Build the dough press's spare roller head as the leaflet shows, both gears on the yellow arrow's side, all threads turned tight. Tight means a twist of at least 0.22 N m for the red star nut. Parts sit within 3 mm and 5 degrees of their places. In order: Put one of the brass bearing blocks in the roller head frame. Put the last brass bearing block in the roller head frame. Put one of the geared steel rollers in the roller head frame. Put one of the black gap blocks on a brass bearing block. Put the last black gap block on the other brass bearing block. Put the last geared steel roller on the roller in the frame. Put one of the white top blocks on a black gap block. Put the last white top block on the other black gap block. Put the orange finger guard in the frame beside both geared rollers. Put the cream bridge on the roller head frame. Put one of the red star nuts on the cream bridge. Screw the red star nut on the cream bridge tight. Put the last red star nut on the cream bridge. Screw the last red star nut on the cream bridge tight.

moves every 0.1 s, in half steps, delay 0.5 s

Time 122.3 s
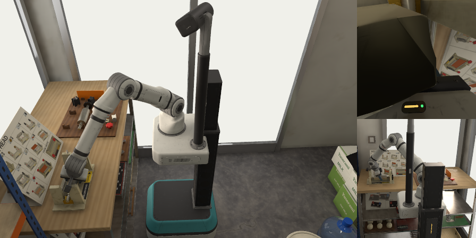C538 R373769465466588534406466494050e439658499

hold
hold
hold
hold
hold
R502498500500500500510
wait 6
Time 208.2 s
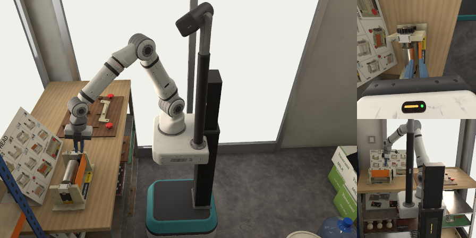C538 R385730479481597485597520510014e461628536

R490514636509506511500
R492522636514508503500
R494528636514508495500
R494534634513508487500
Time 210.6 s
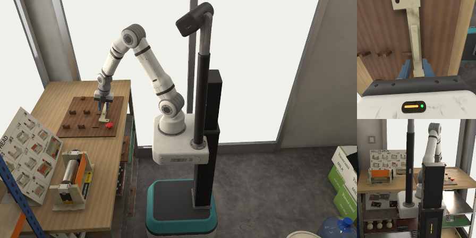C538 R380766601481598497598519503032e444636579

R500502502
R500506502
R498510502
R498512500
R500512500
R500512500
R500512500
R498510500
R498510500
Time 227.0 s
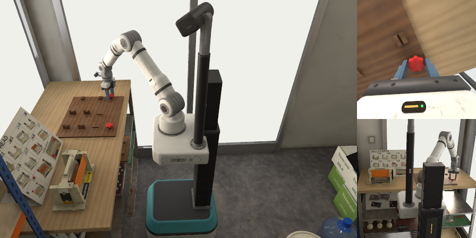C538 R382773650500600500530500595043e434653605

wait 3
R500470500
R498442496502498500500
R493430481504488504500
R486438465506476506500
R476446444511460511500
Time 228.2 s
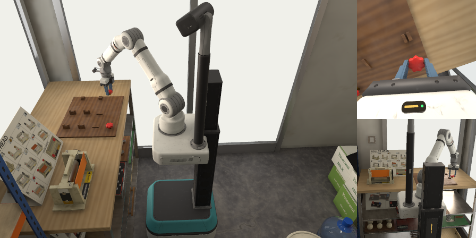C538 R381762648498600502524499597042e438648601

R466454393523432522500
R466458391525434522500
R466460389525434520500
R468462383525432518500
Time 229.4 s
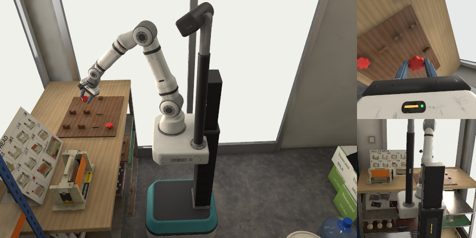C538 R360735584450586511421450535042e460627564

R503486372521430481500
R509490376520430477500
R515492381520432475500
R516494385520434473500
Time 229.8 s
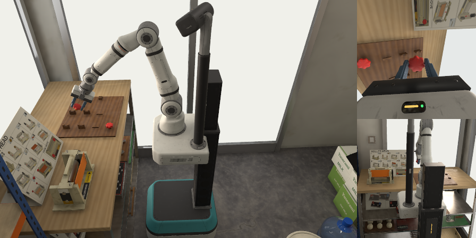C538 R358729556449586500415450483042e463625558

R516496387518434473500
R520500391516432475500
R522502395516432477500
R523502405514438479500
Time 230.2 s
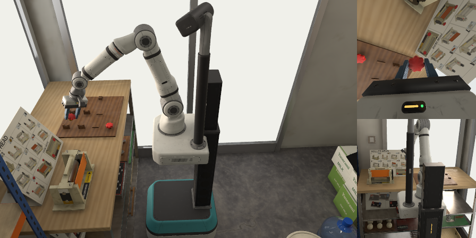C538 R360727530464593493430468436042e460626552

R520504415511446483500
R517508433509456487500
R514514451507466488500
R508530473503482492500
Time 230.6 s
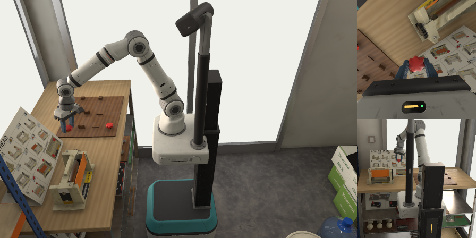C538 R363726507484599494465488407042e452630543

R501540490500494498500
R500530500
R500510500500500500500
R502500500
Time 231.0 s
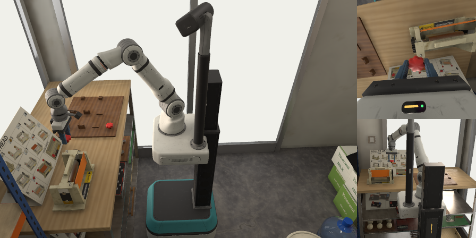C538 R367727490497600499501499400042e445635533

hold
hold
hold
hold
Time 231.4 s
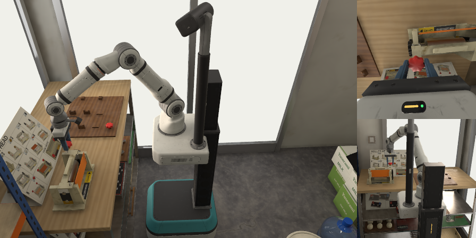C538 R368734488500600500506500400042e442638530

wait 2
R498500500
R492502499
R490504497
R488504497
R492504497
R494508500
R496510500
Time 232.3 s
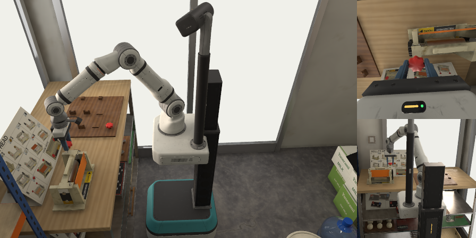C538 R368734488500600500506500400042e442638530

R498510500
R500510500
R502512500
R500512500
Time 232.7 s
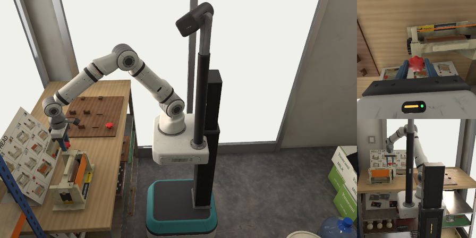C538 R365735487500600500506500400042e440640529

R500512500
R500510500
R502510500
R500500500
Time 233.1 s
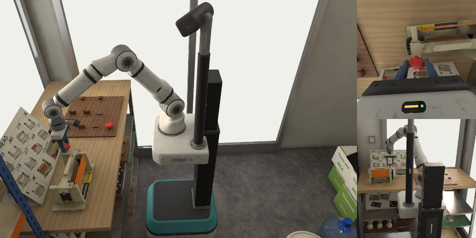C538 R365737487500600500506500400042e439641529

hold
hold
hold
hold
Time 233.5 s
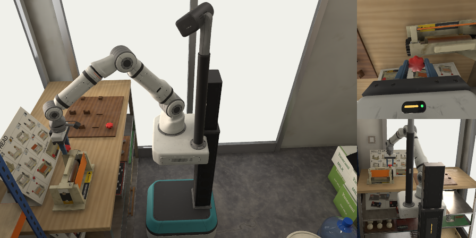C538 R365739487500600500506500400042e438641528

hold
R500500502500550500500
R500500502500600500500
R500500502502622500500
R500500502502624500500
R500500502502624500500
R500500502502624500500
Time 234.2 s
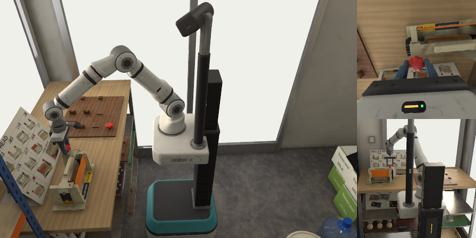C538 R365739487500600500506500400042e438641528

R502500502502624500500
R502500502502624498500
R502500502502624498500
R502500502502624498500
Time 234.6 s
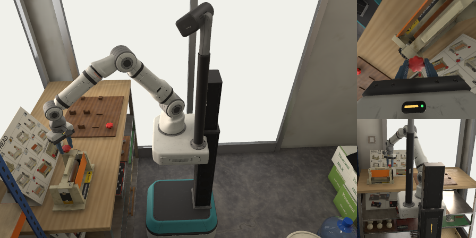C538 R365739487500600500434499425042e438641528

R502500502502624498500
R502500502502624498500
R502500502502624498500
R502500502502618498500
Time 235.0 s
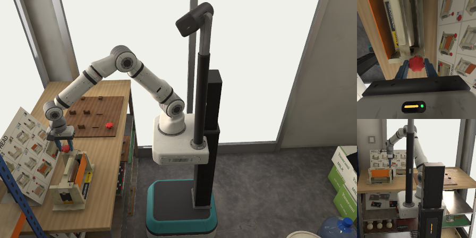C538 R365739487499600500400499494042e438641528

R504500502500592498500
R504500502500562498500
R504500502500544496500
R504500502500540496500
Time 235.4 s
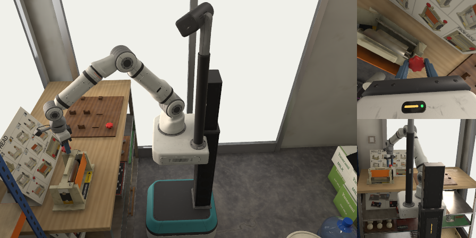C538 R365739487499600500442500581042e438641528

R504500502500540498500
R504500502500546498500
R502500500500574498500
R502500500500604498500
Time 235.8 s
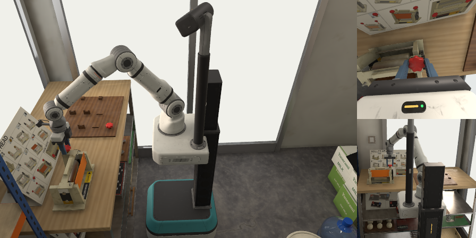C538 R365740487499600500501500600042e438641528

R502500500500620498500
R502500500500624498500
R502500500500624498500
R502500500500624498500
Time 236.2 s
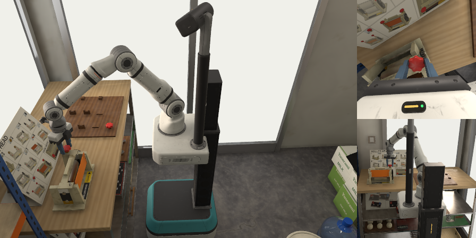C538 R365740487499600500535500594042e438641528

R502500500500624498500
R502500500500616498500
R502500500500576498500
R502500500500530498500
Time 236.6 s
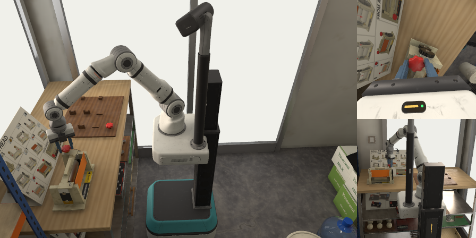C538 R365740487499600500592501539042e438641528

hold
hold
R502500500500500498510
hold
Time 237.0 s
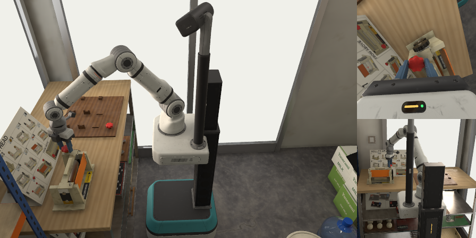C538 R365740487499600500589501454042e438641528

hold
R500498500
R500498500500492500500
R500498500500450500500
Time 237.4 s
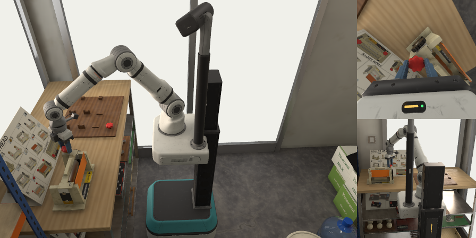C538 R365740487499600500582500443042e438641528

R500500500498404500500
R500500500498380500500
R500500502500376500500
R500498500500376500500
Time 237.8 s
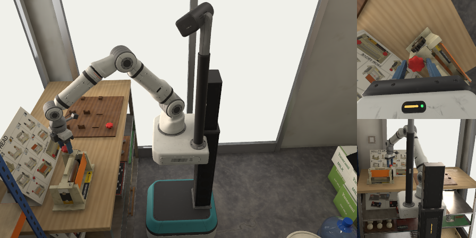C538 R365740487500600500582500443052e438641528

R502500500500376500500
R502500500498376500500
R500500500498376500500
R500498500500376500500
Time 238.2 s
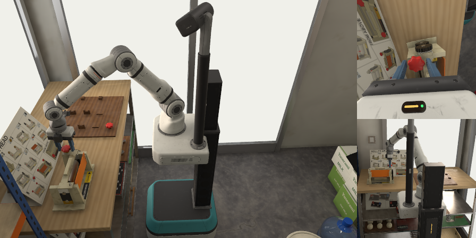C538 R365740487500600500600500507052e438641528

R500500500500376500500
R500500500500376500500
R500500502500376500500
R500500502500376500500
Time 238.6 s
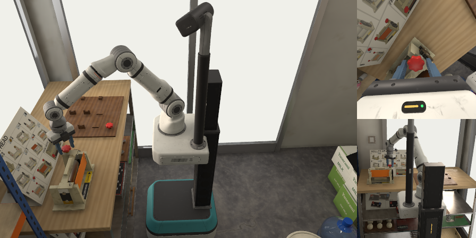C538 R365740487500600500557500582052e438641528

R500500500498376500500
R500500500498376500500
R500498500500376500500
R500498500500376500500
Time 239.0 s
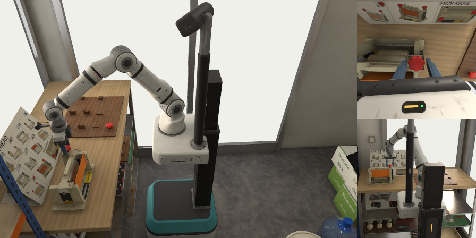C538 R365740487500600500471500596052e438641528

R500500500500376500500
R500500500500376500500
R500500500500376500500
R500500500498376500500
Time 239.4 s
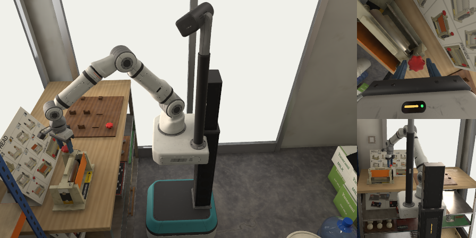C538 R365740487500600500407500537052e438641528

R502500500498376500500
R502500500498376500500
R500498498500384500486
R500498500500426500500
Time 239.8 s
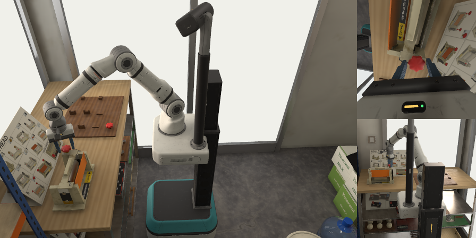C538 R365739487500600500413500450052e438641528

R500500500500472500500
hold
hold
hold
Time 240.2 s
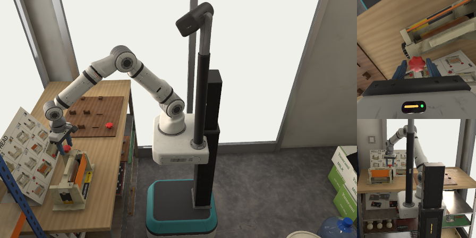C538 R365740487500600500484500401052e438641528

R500500502500508500494
R500500502500550500500
R500500502500596500500
R500500502500618500500
R500500502502624500500
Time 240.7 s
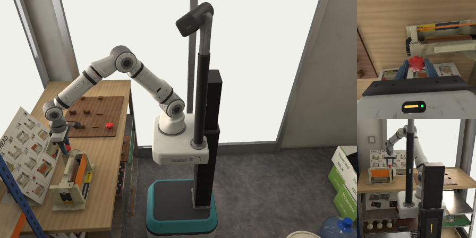C538 R365739487500600500506500400042e438641528

R500500502502624500500
R500500502502624500500
R500500502502624500500
R502500502502626500500
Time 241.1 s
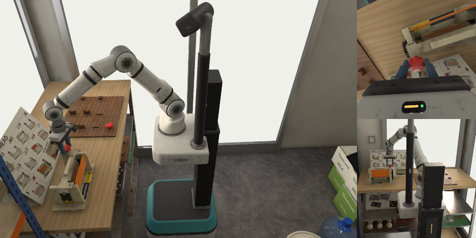C538 R365740487500600500472500404042e438641528

R502500502502624498500
R502500502502624498500
R502500502502624498500
R502500502502624498500
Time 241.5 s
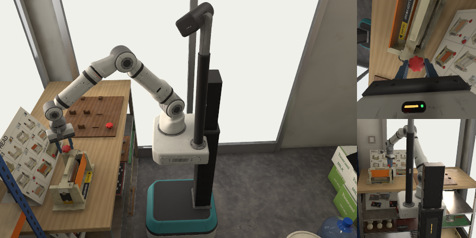C538 R365740487500600500408500461042e438641528

R504500502502624498500
R504500502502624498500
R504500502502624498500
R504500502500624498500
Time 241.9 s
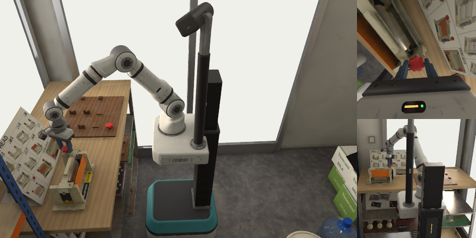C538 R365740487499600500412500548042e438641528

R504500502500624498500
R504500500502624498500
R504500500500624498500
R504500500500624498500
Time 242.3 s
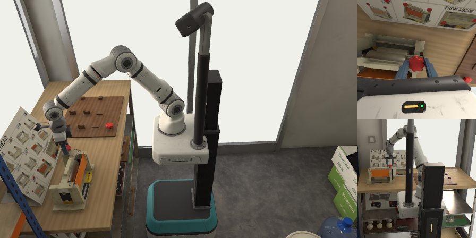C538 R365740487499600500483500598042e438641528

R502500500500624498500
R502500500500624498500
R502500500500624498500
R502500500500616498500
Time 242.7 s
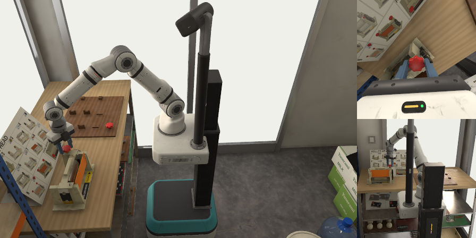C538 R365740487499600500566501575042e438641528

R502500500500576498500
hold
hold
hold
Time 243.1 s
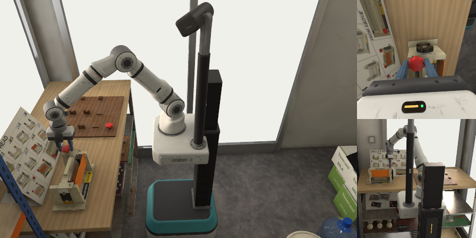C538 R365740487499600500600501495042e438641528

R502500500500500498510
hold
hold
hold
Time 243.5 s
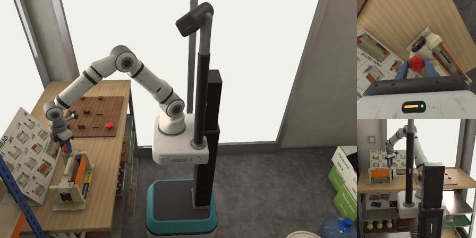C538 R365740487499600500582501443042e438641528

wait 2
R500500500500474500500
R500500500498426500500
R500500500498390500500
R500498500500378500500
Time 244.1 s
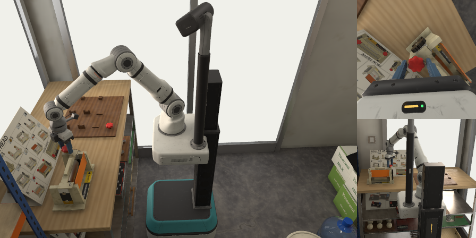C538 R365740487500600500582500443052e438641528

R500498500500376500500
R500500500500374500500
R500500502498376500500
R502500500498376500500
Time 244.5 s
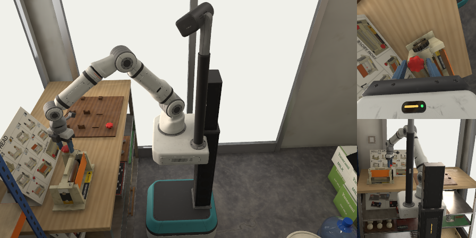C538 R365740487500600499597500474052e438641528

R502500500500376500500
R500500500500376500500
R500500500500376500500
R500500502500376500500
